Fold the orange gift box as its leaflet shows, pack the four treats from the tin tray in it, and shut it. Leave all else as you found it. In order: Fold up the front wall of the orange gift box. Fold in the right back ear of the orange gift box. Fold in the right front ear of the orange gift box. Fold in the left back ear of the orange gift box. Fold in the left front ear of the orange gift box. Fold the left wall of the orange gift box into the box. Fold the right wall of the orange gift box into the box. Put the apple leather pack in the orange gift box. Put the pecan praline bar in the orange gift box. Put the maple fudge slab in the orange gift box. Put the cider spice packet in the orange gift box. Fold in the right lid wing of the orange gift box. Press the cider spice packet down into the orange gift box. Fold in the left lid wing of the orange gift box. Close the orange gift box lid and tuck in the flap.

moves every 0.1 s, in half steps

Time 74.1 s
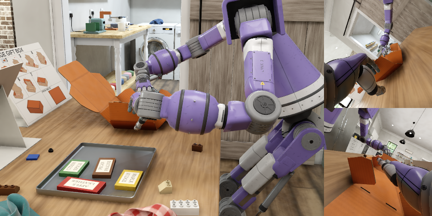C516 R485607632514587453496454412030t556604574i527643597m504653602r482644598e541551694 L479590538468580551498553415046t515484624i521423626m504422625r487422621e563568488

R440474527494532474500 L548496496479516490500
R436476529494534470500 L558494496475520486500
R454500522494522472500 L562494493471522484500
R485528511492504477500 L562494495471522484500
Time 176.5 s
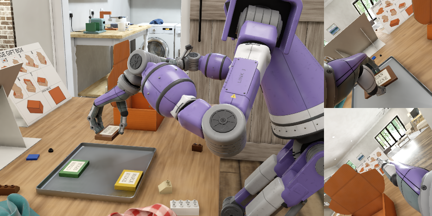C516 R486570648445521419416493555030t556604574i527643596m504653602r482645597e599569642 L462586507498600500595502468045t516485624i521425625m504425625r487425621e531566446

L523496602502564500500
L523496598502562500500
L523496602502564500500t499479496
L523496600502562500500
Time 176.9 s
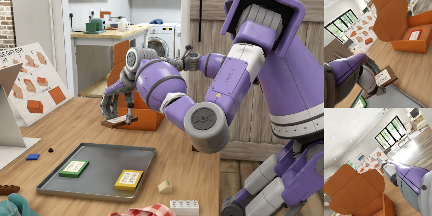C516 R486570648445521419416493555030t556604574i527643596m504653602r482645597e599569642 L466585526498600501574502433045t516485624i521425625m504425625r487425621e522567453

L523496600502562498500
L523496600502558498500
L521496600502554500500
L522498604502550500500
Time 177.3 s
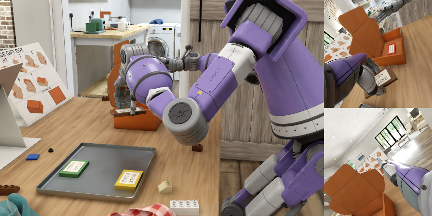C516 R486570648445521419416493555030t556604574i527643596m504653602r482645597e599569642 L472584550499600502533502406045t515485624i521425625m504425625r487425621e511567467

L519500602502542500500
L517502599500532500500
L515502601500526500500
L513504603502520500500
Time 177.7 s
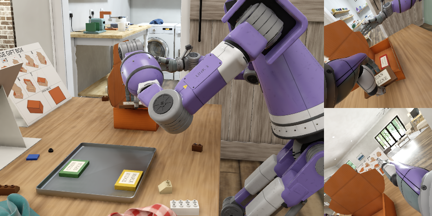C516 R486570648445521419416493555030t556604574i527643596m504653602r482645597e599569642 L476584572500600502507502400045t515485624i521425625m504425625r487425621e503567486

L513504601502518500500
L513504601500520502500
L513502603500520502500
L512502589502516500500
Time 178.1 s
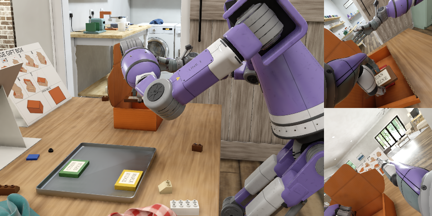C516 R486570648445521419416493555030t556604574i527643596m504653602r482645597e599569642 L479585594501600501492502400045t515485624i521425625m504425625r487425621e500563505

L510502569502514500500t498479496r501503500
L507502544502508502500
L503500524502504502500
L501500512
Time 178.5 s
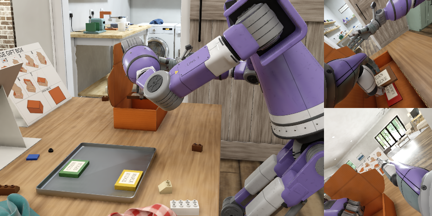C516 R486570648445521419416493555030t556604574i527643596m504653602r482645597e599569642 L481586605501600502485502401045t514485624i521426625m504425625r488425622e500560515

hold
L500500500
hold
Lt501479496m500507498
hold
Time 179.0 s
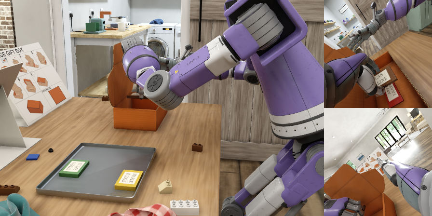C516 R486570648445521419416493555030t556604574i527643596m504653602r482645597e599569642 L481586605500600503485503401045t514485624i521426625m504425625r488425622e500560516

L500504500
L500524500
L500548498
L500570498
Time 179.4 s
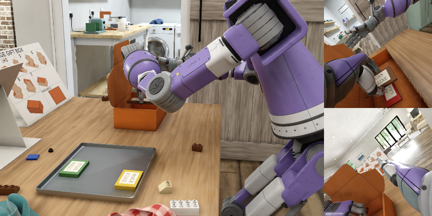C516 R486570648445521419416493555030t556604574i527643596m504653602r482645597e599569642 L481591605500600503485503401045t514485624i521426625m504425625r488425622e501562515

L502580500
L502564500
L500544500500500500500
L500520500
